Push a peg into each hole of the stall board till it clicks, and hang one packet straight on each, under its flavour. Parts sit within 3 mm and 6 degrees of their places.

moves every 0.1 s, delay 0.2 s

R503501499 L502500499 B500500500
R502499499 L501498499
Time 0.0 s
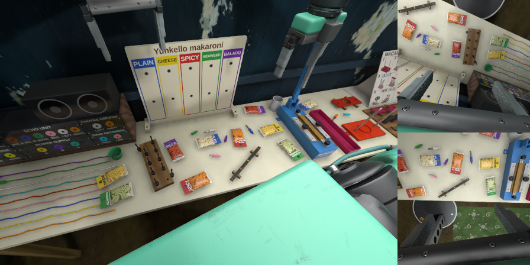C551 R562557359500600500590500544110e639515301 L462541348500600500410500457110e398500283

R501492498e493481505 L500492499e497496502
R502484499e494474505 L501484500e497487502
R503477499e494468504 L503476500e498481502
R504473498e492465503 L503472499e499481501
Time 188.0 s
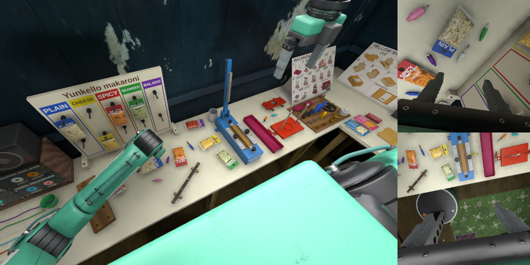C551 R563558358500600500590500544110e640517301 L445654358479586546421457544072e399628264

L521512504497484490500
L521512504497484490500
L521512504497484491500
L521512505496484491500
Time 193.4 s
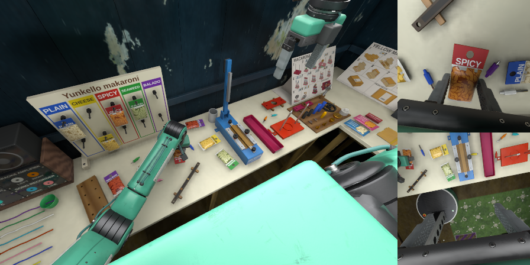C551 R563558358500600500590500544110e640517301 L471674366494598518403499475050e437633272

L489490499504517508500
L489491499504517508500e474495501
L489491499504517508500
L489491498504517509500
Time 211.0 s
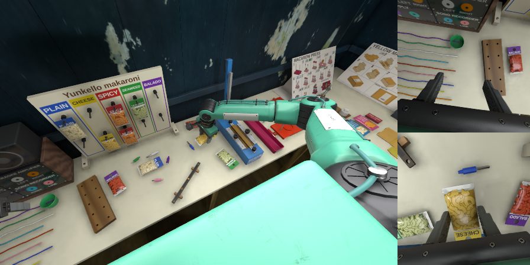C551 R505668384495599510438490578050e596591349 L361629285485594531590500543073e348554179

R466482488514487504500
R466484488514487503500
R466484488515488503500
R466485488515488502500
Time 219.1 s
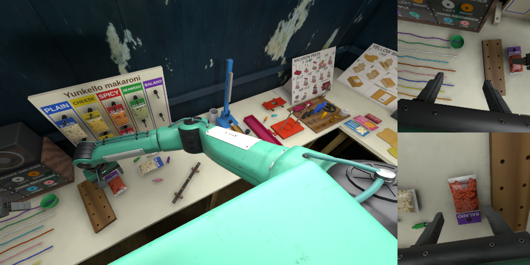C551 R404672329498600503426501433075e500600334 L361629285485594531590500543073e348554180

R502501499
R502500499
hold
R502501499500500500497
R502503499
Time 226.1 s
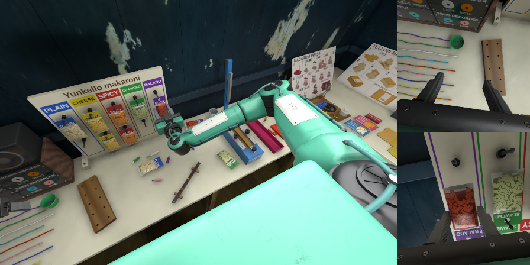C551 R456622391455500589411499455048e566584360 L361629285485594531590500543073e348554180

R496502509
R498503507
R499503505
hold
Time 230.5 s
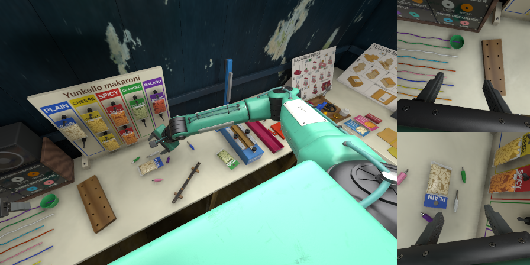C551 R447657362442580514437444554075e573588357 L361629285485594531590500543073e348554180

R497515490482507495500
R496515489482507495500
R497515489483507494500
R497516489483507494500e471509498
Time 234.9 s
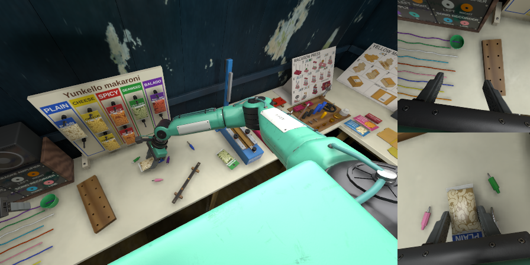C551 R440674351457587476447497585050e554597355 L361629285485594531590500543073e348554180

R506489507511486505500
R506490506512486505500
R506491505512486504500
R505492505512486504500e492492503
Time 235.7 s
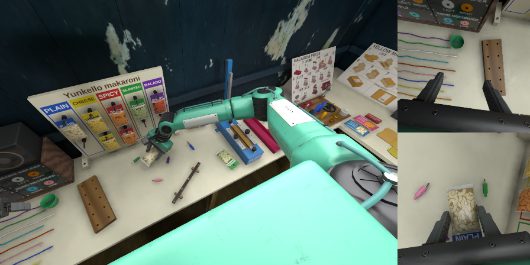C551 R443665356455588487421467552050e560589359 L361629285485594531590500543073e348554180

R500494501514487502500
R498495500514487502500
R496495498514487502500
R495496497515488501500
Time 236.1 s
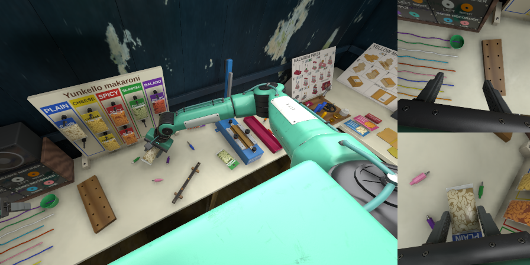C551 R443662357453588496415456528050e561586360 L361629285485594531590500543073e348554180

R493497497516488500500
R490497496516489500500
R488497495516490500500
R486498494516490500500
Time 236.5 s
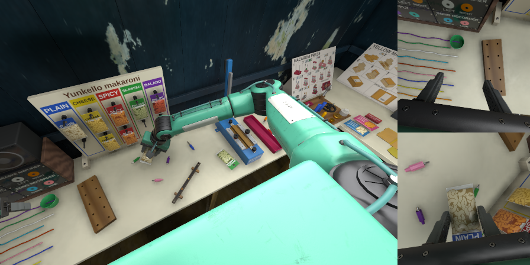C551 R440660356452587506412452502050e558584360 L361629285485594531590500543073e348554180

R482497493517491499500
R480498492517492498500
R477498491518493498500
R474498492518494498500
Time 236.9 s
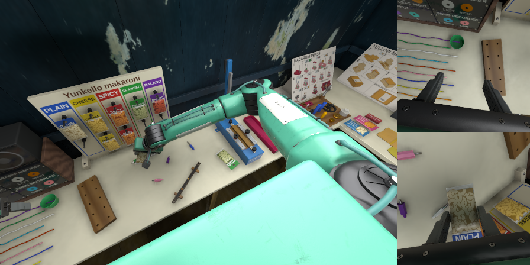C551 R432659354451585521413455478050e550583360 L361629285485594531590500543073e348554180

R470498492519495498500
R467497491519496498500
R463497491519498497500e440501481
R461496491519499497500
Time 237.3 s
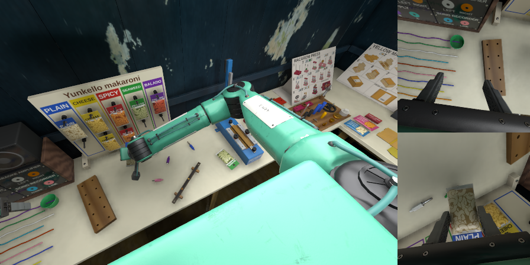C551 R420659351451578538415466460050e535584358 L361629285485594531590500543073e348554180

R457494491519500497500
R456494492519501497500
R454493493519502497500
R455493495518503498500
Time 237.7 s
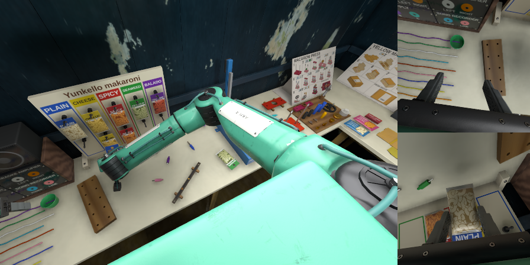C551 R403657347454568558414483452050e513584350 L361629285485594531590500543073e348554180

R460493498515503498500
R468494501511503499500
R481496503507502499500e474514466
R491499504e486516476
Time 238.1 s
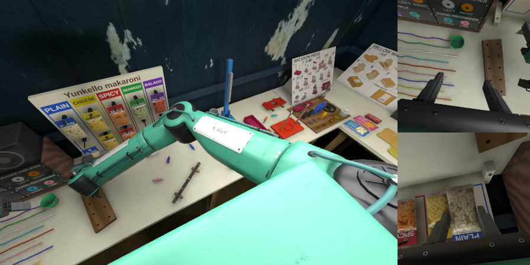C551 R386655346459555573412496453050e492586335 L361629285485594531590500543073e348554180

R499500503501500500500
hold
hold
hold
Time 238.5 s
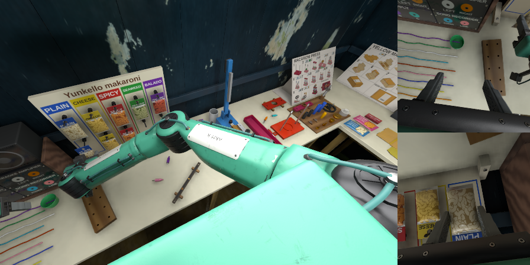C551 R379653347460550577411500454050e487589328 L361629285485594531590500543073e348554180

R501503501
R500506503
R499510504
R498511505
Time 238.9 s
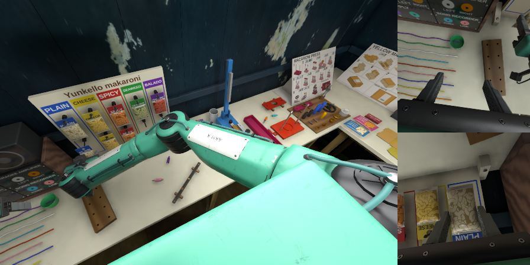C551 R379654348460550577411500454050e487589328 L361629285485594531590500543073e348554180

R497509507
R497505509
R497501510
R497500510
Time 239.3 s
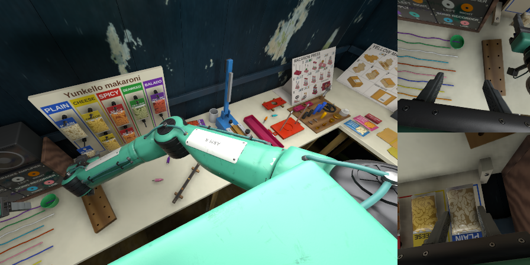C551 R377658351460550577411500454050e486591325 L361629285485594531590500543073e348554180

R497500509e490511479
R498501509e492518477
R500502507e494521476
R502503505e493519476
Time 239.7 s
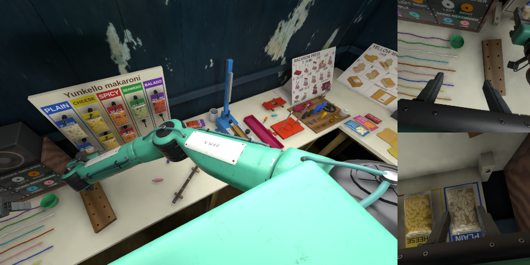C551 R375658355460550577411500454050e485592323 L361629285485594531590500543073e348554180

Re491512479
hold
R502499499
hold
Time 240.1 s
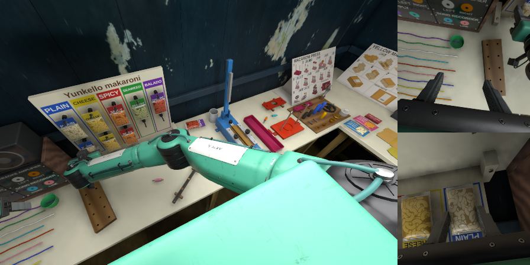C551 R374659358460550577411500454050e486599321 L361629285485594531590500543073e348554180

R502499499500500500522
hold
hold
hold
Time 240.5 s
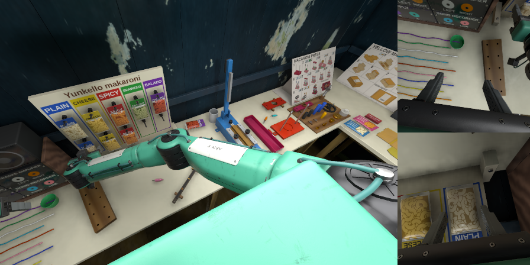C551 R374659358460550577411500454071e486599321 L361629285485594531590500543073e348554180

R504499498
R505499495
R507500492
R511500485499501501500
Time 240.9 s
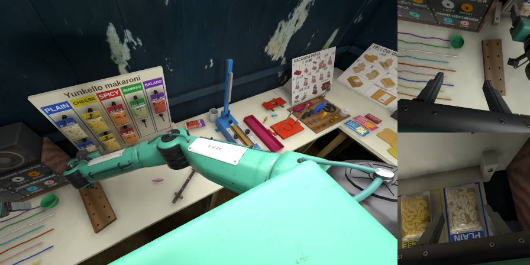C551 R374659357460550577411500454072e486599321 L361629285485594531590500543073e348554180

R517500479498501502500
R526501478497503504500
R534501482495505506500
R540501490492507508500
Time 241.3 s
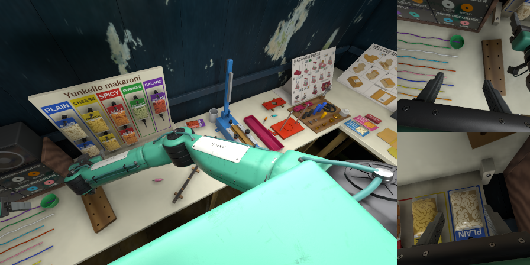C551 R379659351460551577411497455072e490601324 L361629285485594531590500543073e348554180

R542501497489508510523
R543501502488510511500
R543500503489511512537
R542501503489511512500
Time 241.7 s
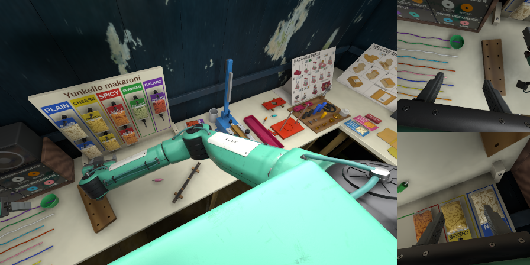C551 R395659347461555574408481466083e503606332 L361629285485594531590500543073e348554180

R540501502489511511500
R538500503489511510500
R538500502489511510500
R538500502488512510500e526510503
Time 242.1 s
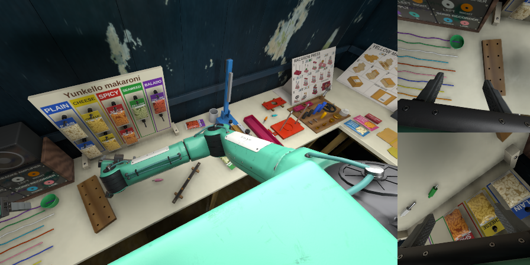C551 R411659348463561570409461486109e520612338 L361629285485594531590500543073e348554180

R536500502489512510500e524509501
R535500502489513510500e524510499
R535501502489513510500
R535501501489513509500
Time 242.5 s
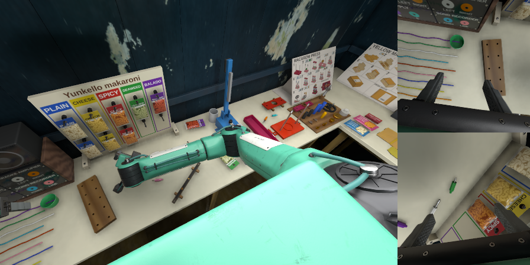C551 R426659349465567565415448509109e535617341 L361629285485594531590500543073e348554180

R534501501489513509500
R533501501490513509500
R533501502490513508500
R533501502490514508500
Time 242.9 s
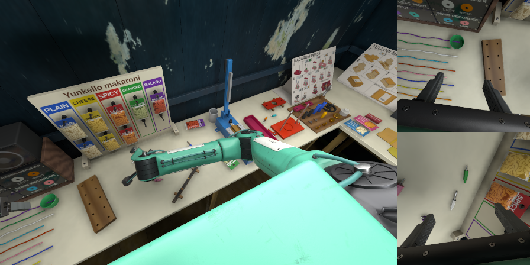C551 R440658350468573560427440533109e549621339 L361629285485594531590500543073e348554180

R533501502490514508500
R532502501490514508500
R532502501489515507500
R532502501490515507500
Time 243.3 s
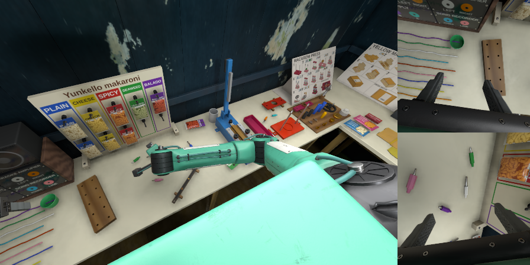C551 R454659351470578555443439556109e562624336 L361629285485594531590500543073e348554180

R531502501490515507500
R532502501490515507500
R531502502490515506500
R531503502491515506500e515501494
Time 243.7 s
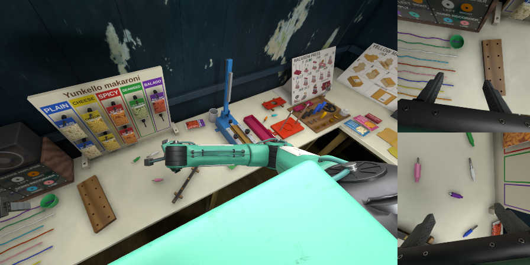C551 R466659352473583549464445575109e574627332 L361629285485594531590500543073e348554180

R531504501491516506500e514500493
R532504501491516505500
R532505502491516505500
R531505502491516505500
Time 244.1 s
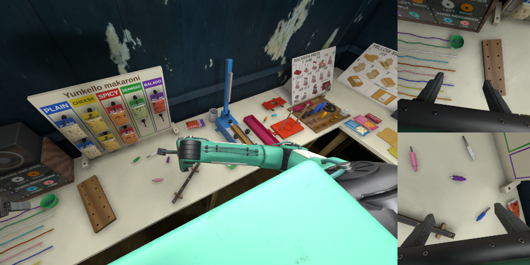C551 R477660352476587543484452586109e586627327 L361629285485594531590500543073e348554180

R531505502491516504500
R532506502491517504500
R532506502491517504500
R532507502491517503500
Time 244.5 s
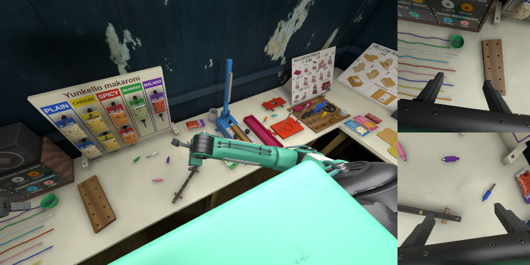C551 R492662353479591536511466593109e596626322 L361629285485594531590500543073e347554180

R532507502492517503500
R532508502492517503500
R533509502492517503500
R533510503492517502500
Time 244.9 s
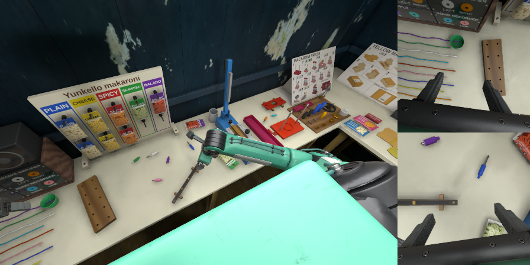C551 R503664354482594529533478592109e605624317 L361629285485594531590500543073e347554180

R533510503492517501500
R534511503492518501500
R534512504492518501500
R532512504494516501500
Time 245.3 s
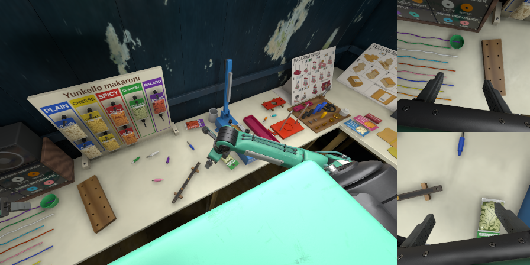C551 R516668355486597522555490583109e614621312 L360629285485594531590500543073e347554180

R527510503495513501500
R520508501496510500500
R513506501497506500500
hold
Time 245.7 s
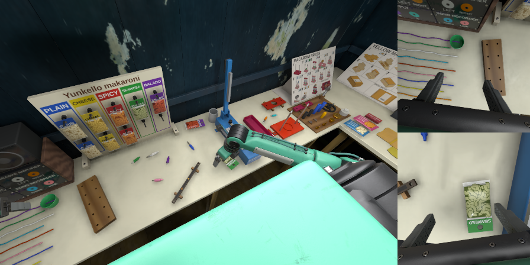C551 R529672357489598514574499567109e621617307 L360629285485594531590500543073e347554180

R503501500500501500500
R502501499
hold
hold
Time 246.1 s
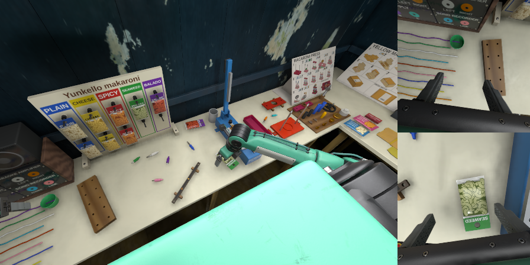C551 R531673358489599513577500564109e622616306 L360629285485594531590500543073e347554180

hold
R501504501
R500508502
R500514502
R500518502
R499519502
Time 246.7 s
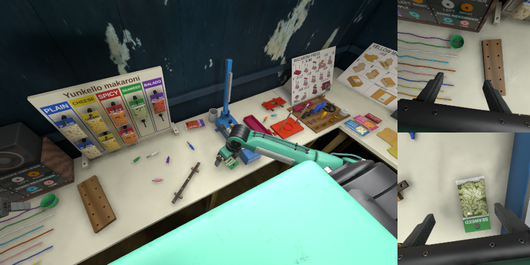C551 R531675358489599513577500564109e622617306 L360629285485594531590500543073e347554180

R499517502
R500512501
R501508500
hold
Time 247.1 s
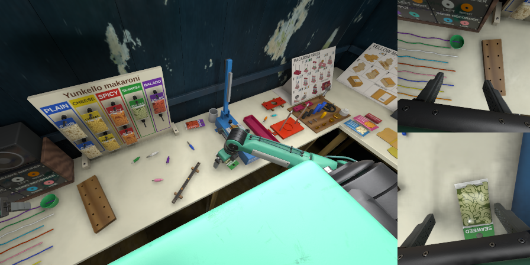C551 R530682359489599513577500564109e619620305 L360629285485594531590500543073e347554180

hold
R502501500
R502501500500500500460
R501501500500500500460
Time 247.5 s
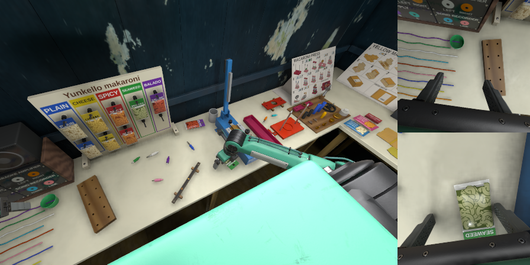C551 R530683359489599513577500564109e619620305 L360629285485594531590500543073e347554180

R501501499500500500460
R501501499500500500480
hold
R502501500
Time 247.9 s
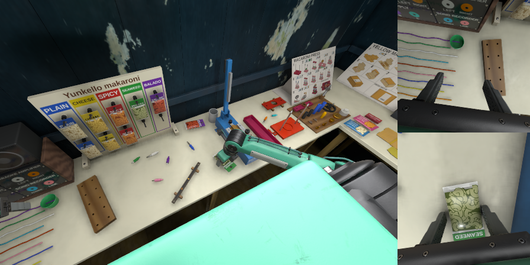C551 R530683359490599513577500564063e619621305 L360629285485594531590500543073e347554180

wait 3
R501501499500500501497
R501501499500500501496
hold
R502501500500500500497
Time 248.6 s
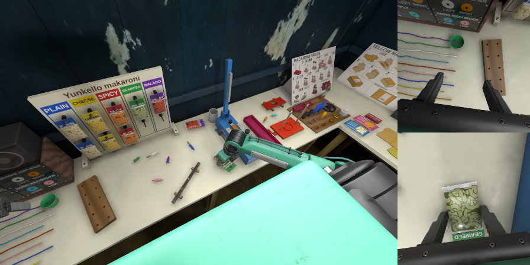C551 R530683359489599513577500564059e619620305 L360629285485594531590500543073e347554180

hold
hold
R502501499500500500497
hold
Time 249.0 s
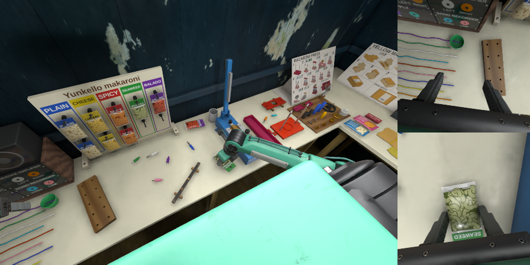C551 R530683360489599513577500564056e619620305 L360629285485594531590500543073e347554180

hold
R501501500500500500497
hold
R501500499
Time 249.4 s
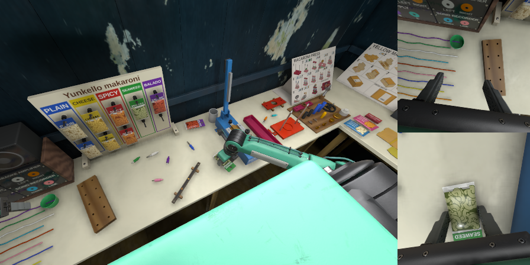C551 R530683359489599513577500564052e619620305 L360629285485594531590500543073e347554180

R502496499
R502490499500500500497
R502483499501500500509
R500479499502498500497
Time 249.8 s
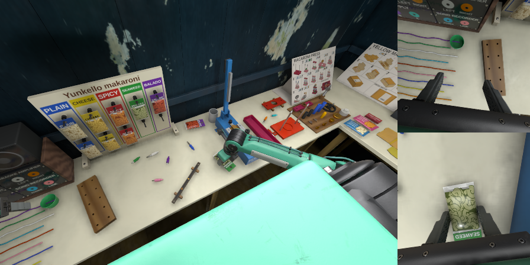C551 R530682359489599513577500564050e619620305 L360629285485594531590500543073e347554180

R496478500503495500500
R490479502504491501500
R485483503506487501500
R481486504508484500500
